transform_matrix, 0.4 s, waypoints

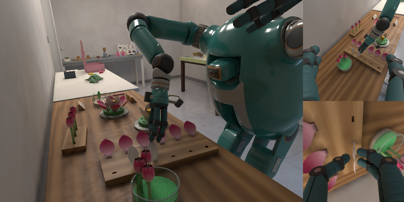R 492 89 866, 36 35 -86, 5 92 40, 13, tips 0 -16 146, 12 14 147, -12 15 147. L 392 315 1175, 51 -70 -50, -84 -52 -13, 126, tips 0 75 145, 12 -74 147, -12 -74 147. Base. Camera 716 597 1159, -38 -87 -31, -91 42 -6
right matrix: -0.931 0.054 0.361 0.492 0.190 0.916 0.353 0.089 -0.311 0.397 -0.863 0.866; gripper: 0.013; thumb: 0.000 -0.016 0.146; index: 0.012 0.014 0.147; middle: -0.012 0.015 0.147
left matrix: 0.167 -0.843 0.511 0.392 -0.492 -0.521 -0.698 0.315 0.854 -0.135 -0.502 1.175; gripper: 0.126; thumb: 0.000 0.075 0.145; index: 0.012 -0.074 0.147; middle: -0.012 -0.074 0.147
base: 0.000 0.000 0.000

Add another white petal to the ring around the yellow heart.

right matrix: -0.930 0.060 0.363 0.502 0.198 0.914 0.356 0.099 -0.310 0.402 -0.861 0.842; gripper: 0.014; thumb: 0.000 -0.017 0.146
left matrix: 0.168 -0.843 0.511 0.392 -0.492 -0.521 -0.697 0.315 0.854 -0.134 -0.502 1.175
